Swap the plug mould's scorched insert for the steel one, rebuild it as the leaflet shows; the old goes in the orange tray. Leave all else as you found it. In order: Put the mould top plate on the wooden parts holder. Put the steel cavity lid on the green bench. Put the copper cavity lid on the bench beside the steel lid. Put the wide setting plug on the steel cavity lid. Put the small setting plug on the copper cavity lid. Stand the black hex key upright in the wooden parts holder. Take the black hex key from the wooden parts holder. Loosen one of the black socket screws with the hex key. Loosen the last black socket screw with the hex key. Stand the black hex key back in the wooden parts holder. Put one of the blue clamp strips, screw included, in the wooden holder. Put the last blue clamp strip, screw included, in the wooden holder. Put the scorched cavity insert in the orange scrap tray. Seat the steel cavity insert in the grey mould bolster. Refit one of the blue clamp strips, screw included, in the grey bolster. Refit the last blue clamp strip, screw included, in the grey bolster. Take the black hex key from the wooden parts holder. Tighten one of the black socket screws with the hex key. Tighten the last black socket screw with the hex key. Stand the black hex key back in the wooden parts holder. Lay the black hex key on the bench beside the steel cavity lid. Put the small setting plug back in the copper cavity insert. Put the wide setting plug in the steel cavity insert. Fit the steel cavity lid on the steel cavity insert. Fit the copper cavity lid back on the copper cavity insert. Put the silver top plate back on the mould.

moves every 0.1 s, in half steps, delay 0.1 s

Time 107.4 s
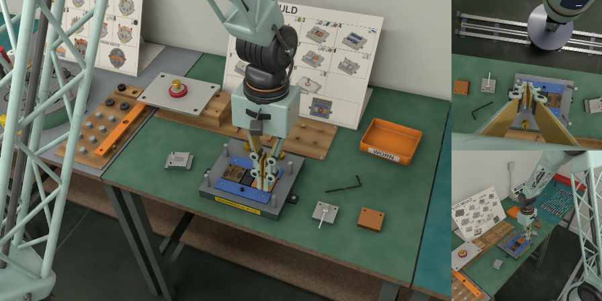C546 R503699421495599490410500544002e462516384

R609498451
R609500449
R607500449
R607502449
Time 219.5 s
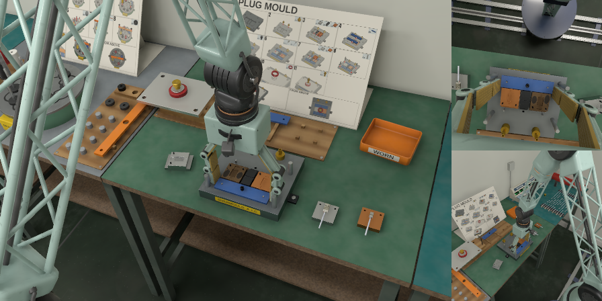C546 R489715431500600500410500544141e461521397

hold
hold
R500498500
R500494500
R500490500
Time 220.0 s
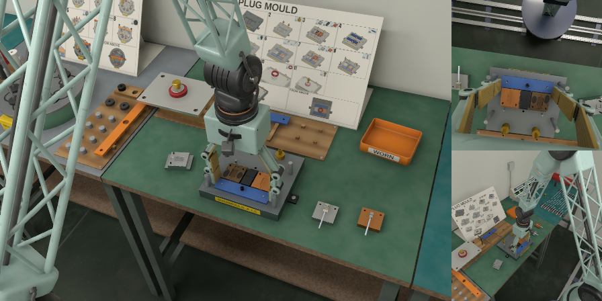C546 R488715431500600500410500544139e461521396

R500488500
R500490500
R500492500
R500494500
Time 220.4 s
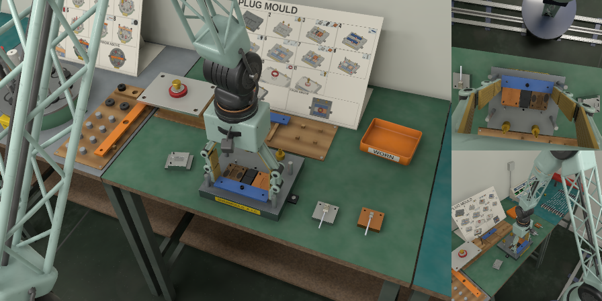C546 R488713431500600500410500544139e460520395

hold
R500498500
hold
R500494500
R502474507
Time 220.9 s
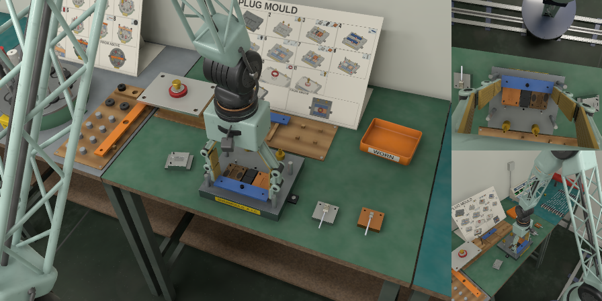C546 R489712431500600500410500544139e459519395

R503452518
R512444549
R519456582
R525476606
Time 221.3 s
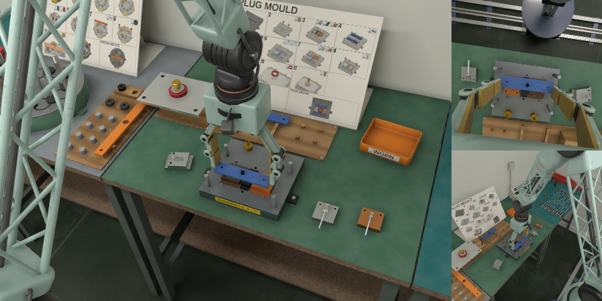C546 R490703438500600500410500544139e455516391

R525492615
R526500617
R526502617
R527504615
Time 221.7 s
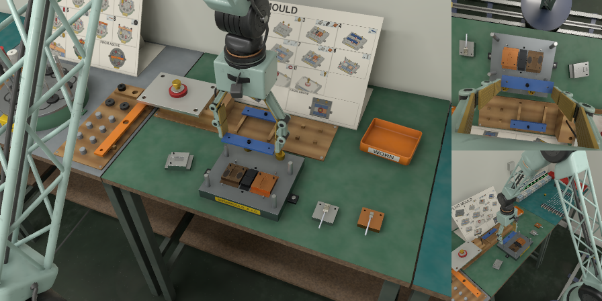C546 R495701461499600498410500544139e455522402

R525510613
R523530604
R519552588
R512562555
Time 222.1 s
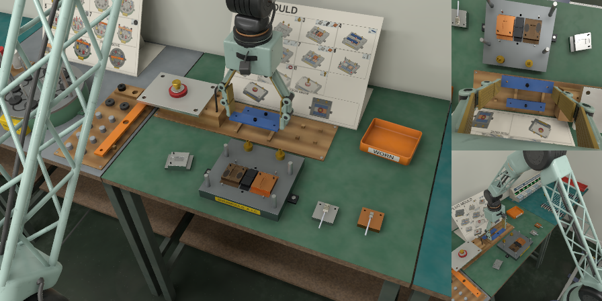C546 R500705483499600498410500544139e459532415

R506556524
R501532504
hold
hold
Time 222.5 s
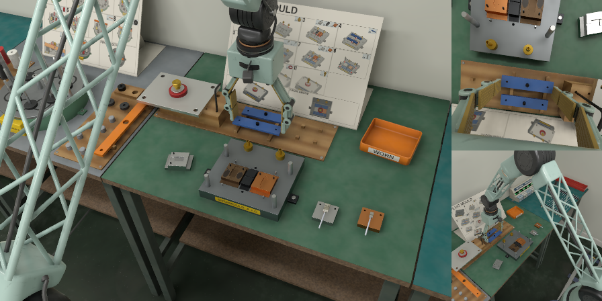C546 R501715488500600500410500544139e462540423

hold
hold
R502508501
R502514501
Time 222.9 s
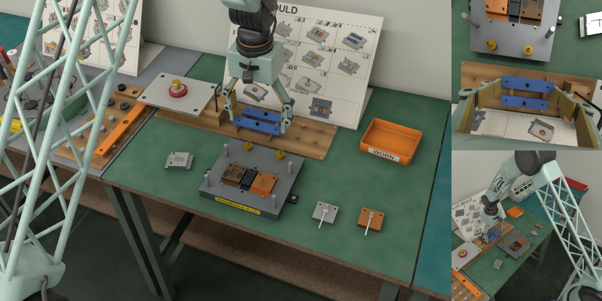C546 R501715488500600500410500544139e462539423

R502520501
R501514498
R501510498
R499504498500498500510
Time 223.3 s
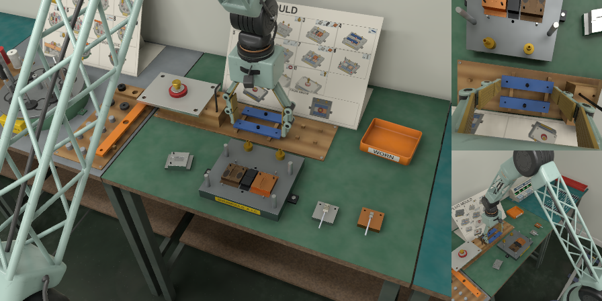C546 R501718488500600500410500544139e463541424

R500502500
hold
hold
hold
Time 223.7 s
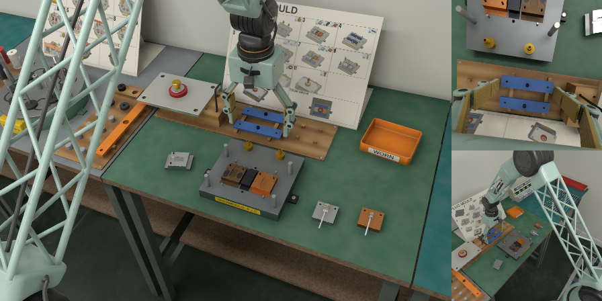C546 R501718488500600500410500543149e463542425

hold
R500478500500496500497
R499452498500488500500
R492428483500466500482
R488424468500442500470
R478436442499430502500
